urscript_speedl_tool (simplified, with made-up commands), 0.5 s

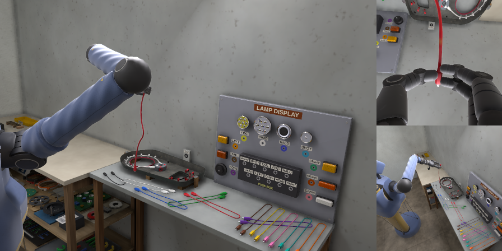R -209 322 1710, 51 53 68, -80 0 61, 4, tips 0 -15 159, 15 11 161, -15 13 161. Base. Camera 832, 1 28 96, 100 -4 0

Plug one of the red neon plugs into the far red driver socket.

speedl(in_tool([0.000, 0.000, 0.000, 0.00, 0.00, 0.00]), a=5)
rq_move(255)
set_thumb([0.000, 0.000, 0.000])
set_index([0.000, 0.000, 0.000])
set_middle([0.000, 0.000, 0.000])
set_base([0.000, 0.000, 0.000])
